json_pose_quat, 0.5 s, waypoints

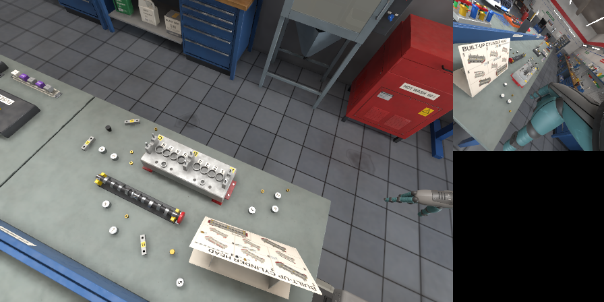R 239 -321 421, 0 0 -100, 100 0 0, 61, tips 13 -11 103, 13 89 104, 5 37 63. Base. Camera 705 59 990, 11 -47 -87, -91 -41 10
{"arm": {"position": [0.239, -0.321, 0.421], "rotation": [0.002, 0.707, 0.707, 0.000], "gripper": 0.061, "thumb": [0.013, -0.011, 0.103], "index": [0.013, 0.089, 0.104], "middle": [0.005, 0.037, 0.063]}, "base": [0.000, 0.000, 0.000]}

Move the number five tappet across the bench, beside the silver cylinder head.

{"arm": {"position": [0.239, -0.324, 0.420], "rotation": [0.001, 0.707, 0.707, 0.000], "thumb": [0.013, -0.010, 0.103], "index": [0.014, 0.089, 0.104]}, "base": [0.001, 0.016, 0.000]}
